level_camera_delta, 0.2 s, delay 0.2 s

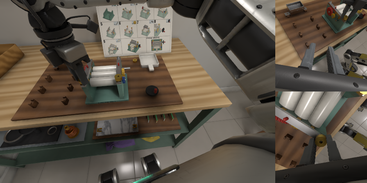R -180 233 249, 0 100 -1, 81 0 -58, 24. L -414 125 117, 46 64 62, 81 0 -59, 26. Base. Head -19 50. Camera 1165, 0 77 64, 100 0 0

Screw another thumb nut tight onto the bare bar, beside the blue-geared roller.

R500500501500502501515 L500500500 B500500500 E501500
